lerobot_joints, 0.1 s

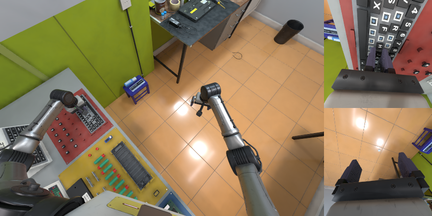R joints 37 14 -42 73 33 -95 33, 565 -139 58, 0 0 -100, 0 100 0, 94. L joints -7 53 -1 85 54 -79 55, 356 577 28, 0 0 -100, -86 52 0, 15. Torso joints 453. Camera 214 14 773, 35 9 -93, 26 -97 0
{"right_j1.pos": 37.5, "right_j2.pos": 13.9, "right_j3.pos": -41.8, "right_j4.pos": 72.9, "right_j5.pos": 33.3, "right_j6.pos": -94.9, "right_j7.pos": 33.3, "right_grip.pos": 100, "left_j1.pos": -7.5, "left_j2.pos": 53.1, "left_j3.pos": -0.7, "left_j4.pos": 85.3, "left_j5.pos": 53.8, "left_j6.pos": -79.3, "left_j7.pos": 55.4, "left_grip.pos": 16, "t1.pos": 452.8}

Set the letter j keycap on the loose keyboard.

{"right_j1.pos": 37.5, "right_j2.pos": 14.0, "right_j3.pos": -41.8, "right_j4.pos": 73.0, "right_j5.pos": 33.3, "right_j6.pos": -94.9, "right_j7.pos": 33.3, "right_grip.pos": 100, "left_j1.pos": -7.6, "left_j2.pos": 53.0, "left_j3.pos": -0.6, "left_j4.pos": 85.3, "left_j5.pos": 53.7, "left_j6.pos": -79.1, "left_j7.pos": 55.4, "left_grip.pos": 10, "t1.pos": 452.8}
